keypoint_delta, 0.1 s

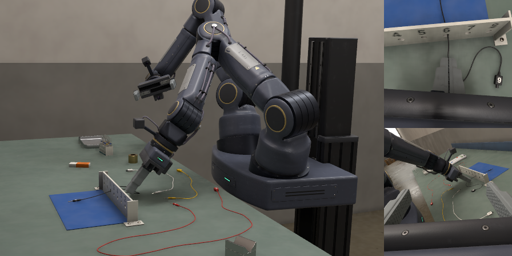R -117 172 1636, 3 7 -100, -95 32 -1, 110. L -144 374 1235, -58 80 -13, -22 0 98, 0. Camera 397, 0 17 98, 100 -2 0

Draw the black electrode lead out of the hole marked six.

R500500500500500500500499500 L517496537501501487504501488
